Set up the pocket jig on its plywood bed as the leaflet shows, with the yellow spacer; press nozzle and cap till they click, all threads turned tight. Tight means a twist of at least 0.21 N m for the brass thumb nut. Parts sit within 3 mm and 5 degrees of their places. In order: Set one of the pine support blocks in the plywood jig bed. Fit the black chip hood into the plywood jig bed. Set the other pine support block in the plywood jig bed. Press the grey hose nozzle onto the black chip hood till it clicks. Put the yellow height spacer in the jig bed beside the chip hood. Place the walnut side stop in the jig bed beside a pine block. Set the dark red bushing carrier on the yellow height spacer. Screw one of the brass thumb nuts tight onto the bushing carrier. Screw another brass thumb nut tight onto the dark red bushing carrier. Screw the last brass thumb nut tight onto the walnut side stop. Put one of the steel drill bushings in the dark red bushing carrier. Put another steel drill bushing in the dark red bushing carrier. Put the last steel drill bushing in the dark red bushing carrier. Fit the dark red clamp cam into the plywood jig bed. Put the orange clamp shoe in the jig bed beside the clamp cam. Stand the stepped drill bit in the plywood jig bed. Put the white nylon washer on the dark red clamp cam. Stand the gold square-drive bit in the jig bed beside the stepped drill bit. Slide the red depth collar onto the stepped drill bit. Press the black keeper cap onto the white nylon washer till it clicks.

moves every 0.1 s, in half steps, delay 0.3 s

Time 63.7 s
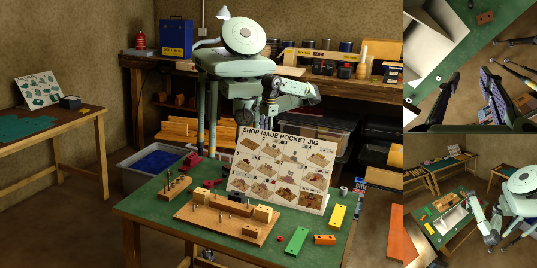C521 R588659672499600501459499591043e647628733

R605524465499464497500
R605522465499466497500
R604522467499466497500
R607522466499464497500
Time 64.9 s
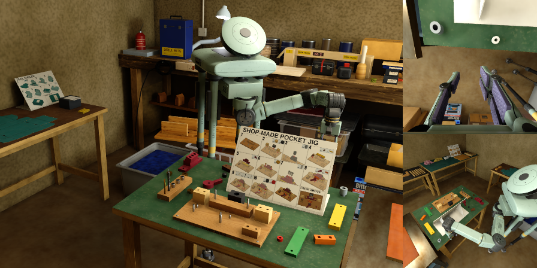C521 R658674650499600500406499533043e650634738

R523528403499466497500
R487526396499466497500
R465526395499466497500
R460530403499466497500
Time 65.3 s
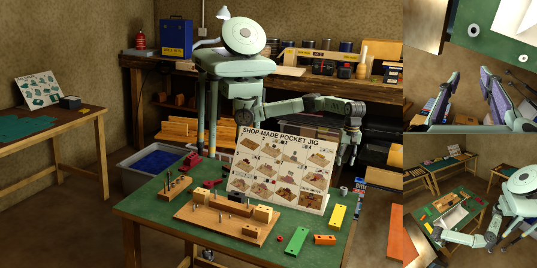C521 R668680633499600501400498507043e648636721

R468538429499474497500
R481540459497484497500
R492526483
R496508494498498499500
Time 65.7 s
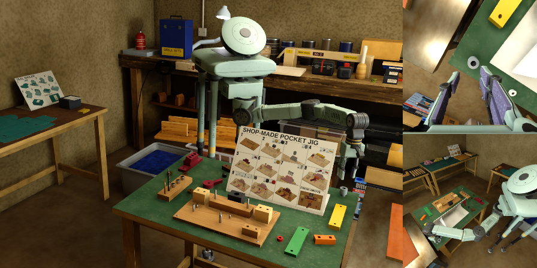C521 R662687617499600501401499487043e641640703

hold
hold
hold
hold
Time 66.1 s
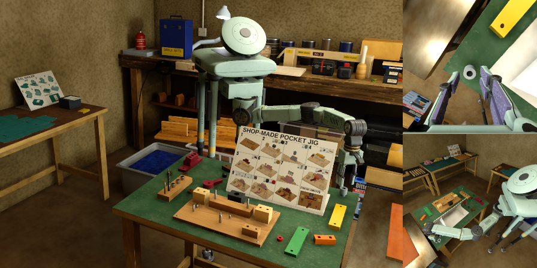C521 R661690615500600500401500483043e641641702

R501514507
R501530513499500502500
R502540510
R501540503
R500532500
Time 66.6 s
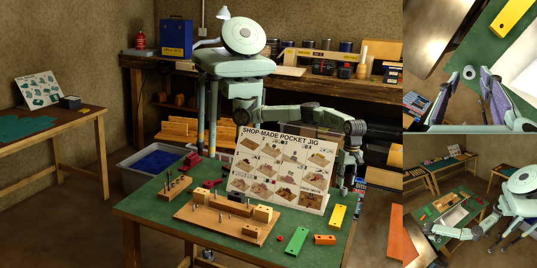C521 R661692616500600500401500484043e642643704

R500524500
hold
hold
R500500500
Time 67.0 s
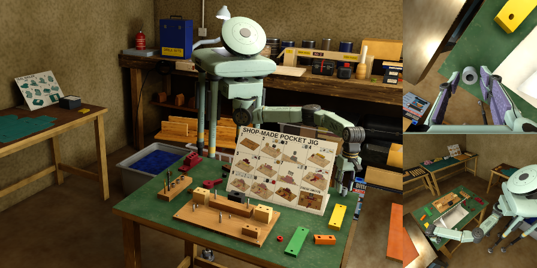C521 R661700617500600500401500484043e643646705

R500500500500500500460
R500500500500500500460
R500500500500500500460
R500500500500500500463
hold
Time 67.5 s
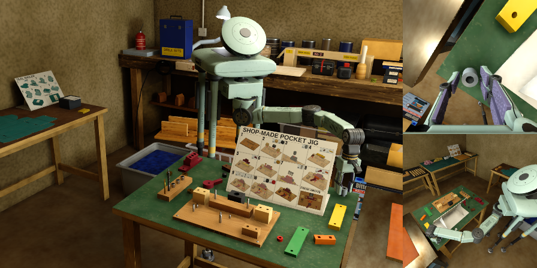C521 R661701617500600500401500484041e644646705

hold
hold
hold
hold
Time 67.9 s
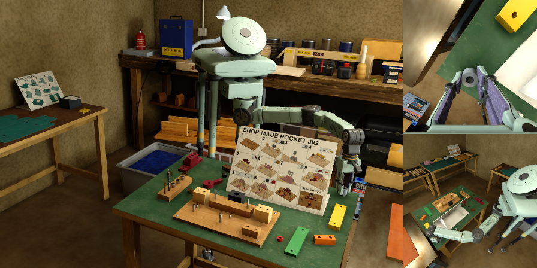C521 R661701617500600500401500484029e644646705

hold
R500488500
R500464500
R500436500
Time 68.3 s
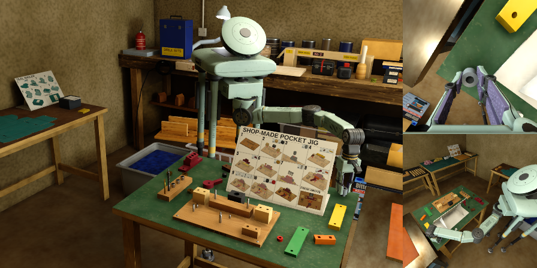C521 R661701617500600500401500484029e644646705

R500412500
R500414500
R498436499
R500462500
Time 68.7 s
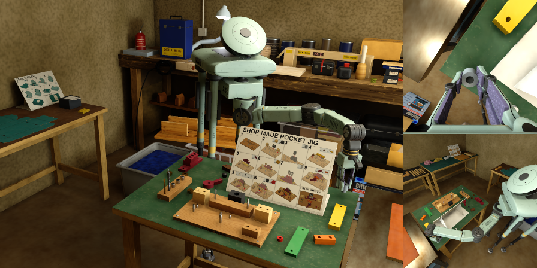C521 R662691617500600500401500484029e642640704

hold
hold
hold
hold
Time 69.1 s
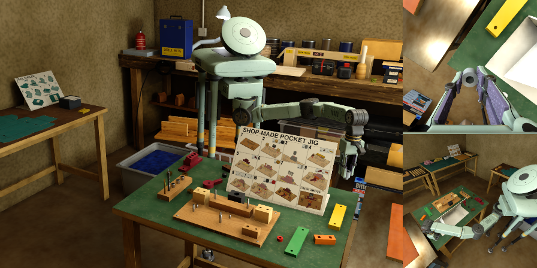C521 R662679617500600500401500484029e640636703

hold
B498499503
B496496508
R499498502 B493493514
B490491521
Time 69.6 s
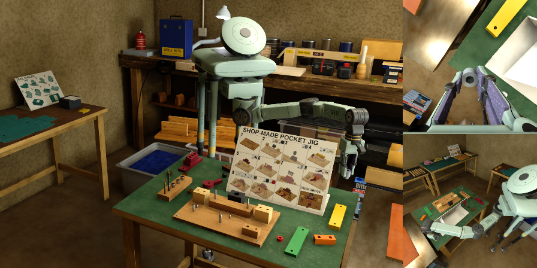C521 R662679617500600500401500483029e640636703

B487488527
B484485532
B481483537
B479481542
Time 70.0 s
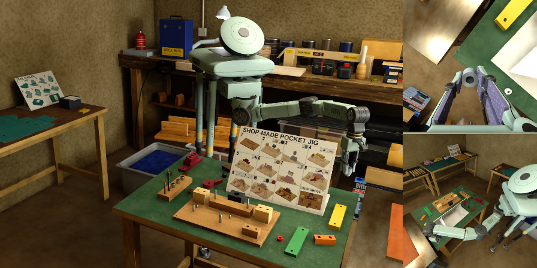C521 R668679627500600500403500478029e640636711

B477478549
B475475554
B473473557
B470470562
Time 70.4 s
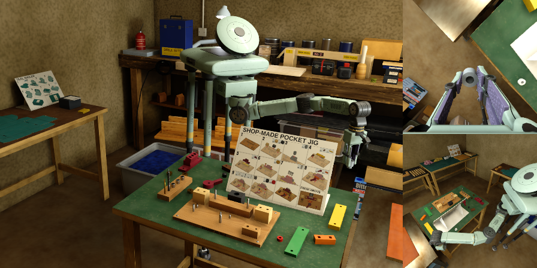C521 R679679653500600500407499464029e640636730

B469469565
B467467570
B467467571
B465465574
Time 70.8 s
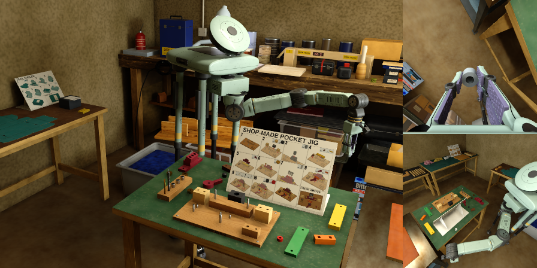C521 R688679689500600500416499446029e636636756

B464463578
B463462579
B462461582
B462461583
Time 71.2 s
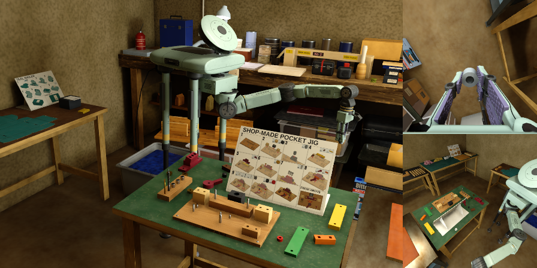C521 R690679733500600499430499429029e624636786

B461460583
B461460584
B461460584
B462460583
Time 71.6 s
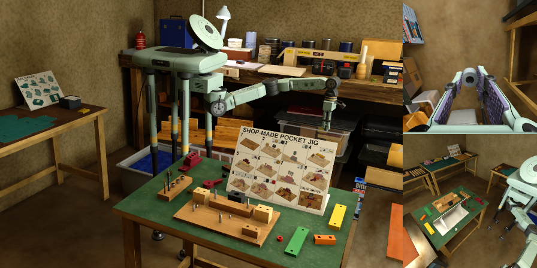C521 R681679780500600499450499414029e604636815

B461461582
B463462579
B463463578
B464464577
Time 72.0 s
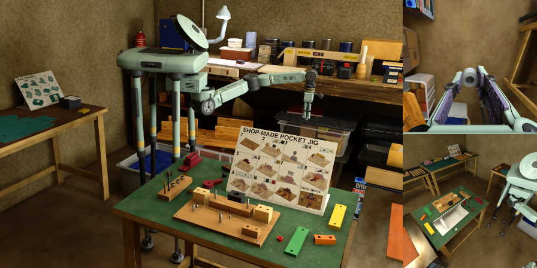C521 R663679819500600499470499405029e577636839

B466466573
B468467570
B469468567
B470470563
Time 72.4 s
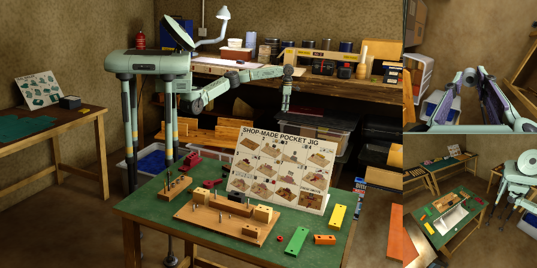C521 R636679855500600499492499400029e547636854

B471472559
B474475554
B477478549
B479480543
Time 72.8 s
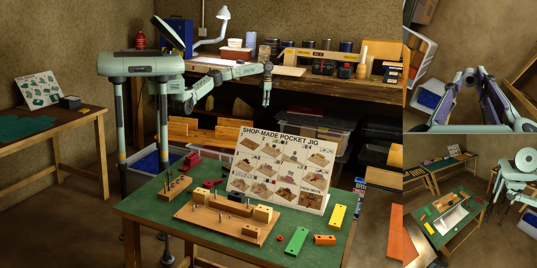C521 R607679878500600499512499401029e521636861

B481482539
B484485533
B487488528
B489490522
